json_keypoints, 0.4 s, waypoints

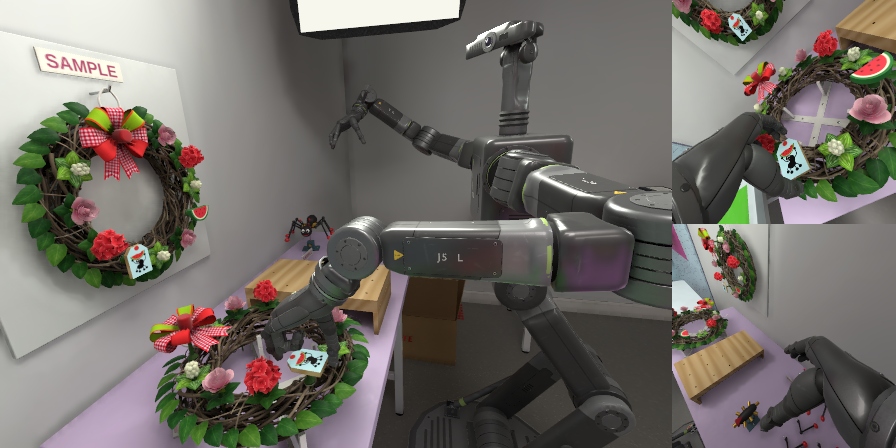R 500 -290 377, -21 43 -88, 90 43 0, 96, tips 15 -12 123, 21 106 124, 4 106 125, -13 107 122, -28 104 102. L 368 525 70, 0 0 -100, -100 2 0, 76, tips 15 -1 124, 24 -92 126, 6 -92 125, -10 -40 65, -22 -39 59. Base. Camera 170 911 404, 31 -91 -27, -95 -30 -7
{"right": {"points": [524.5, -342.2, 482.3, 447.2, -315.4, 377.0, 551.8, -265.1, 377.0], "thumb": [15.0, -12.0, 123.1], "index": [21.1, 105.6, 124.2], "middle": [4.0, 106.3, 125.3], "ring": [-12.5, 106.7, 121.6], "little": [-28.1, 104.4, 102.2]}, "left": {"points": [368.3, 525.1, 189.9, 320.1, 525.5, 69.9, 416.5, 524.1, 70.0], "thumb": [14.7, -0.9, 124.5], "index": [23.7, -92.5, 125.7], "middle": [6.4, -92.3, 125.4], "ring": [-9.8, -40.2, 64.5], "little": [-21.6, -38.9, 58.9]}, "base": [0.0, 0.0, 0.000]}

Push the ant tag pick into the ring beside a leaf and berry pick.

{"right": {"points": [524.3, -342.3, 482.3, 447.0, -315.5, 377.0, 551.6, -265.2, 377.1]}, "left": {"points": [366.4, 513.6, 274.8, 318.2, 519.7, 154.9, 414.3, 507.4, 154.8], "thumb": [14.8, -0.4, 124.4], "index": [23.6, -92.7, 125.7], "middle": [6.3, -92.0, 125.4], "ring": [-9.8, -40.2, 66.3], "little": [-21.4, -39.1, 59.5]}, "base": [-0.1, -0.1, 0.000]}
